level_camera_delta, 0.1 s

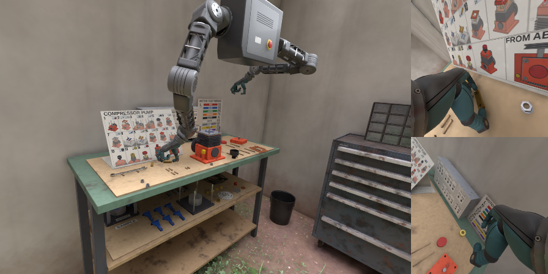R 252 42 1570, -1 100 0, -94 0 35, 25, tips 16 19 106, 16 75 107, 6 43 74, -10 40 66. L -183 416 1041, 1 100 0, 98 -1 18, 31, tips 16 -15 108, 16 -79 108, 6 -44 74, -10 -40 66. Base. Camera 425, 2 24 97, 100 -6 0

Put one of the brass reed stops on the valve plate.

R500500500500500500501t500500500i500500500r500500500 L500505500500500500501t500500500i500500500m500500500r500500500 B500500500
